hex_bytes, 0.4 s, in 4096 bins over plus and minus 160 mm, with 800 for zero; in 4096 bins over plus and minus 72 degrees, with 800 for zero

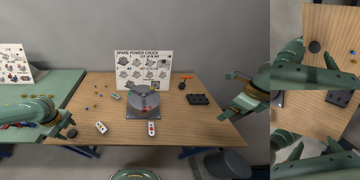R 387 341 192, 0 100 0, 86 0 51, 80. L -345 485 171, 1 100 -1, 18 0 98, 63. Base. Camera 538, 0 72 69, 100 0 0

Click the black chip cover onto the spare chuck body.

8008008008008008004648187E18AC7F38028006DD800800800
